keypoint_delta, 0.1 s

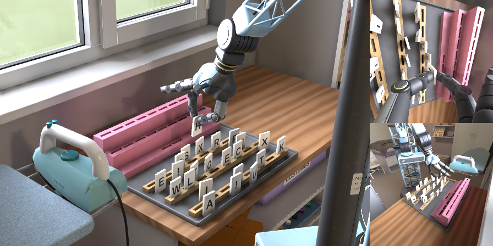R 56 658 1380, -31 93 23, -69 -38 61, 2, tips 0 -8 175, 30 127 155, 0 17 180, -30 127 155. Camera 823, 1 44 90, 100 -2 0

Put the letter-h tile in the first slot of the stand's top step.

R449494493487495507494497502t500509496i500501499m500490497r500501499
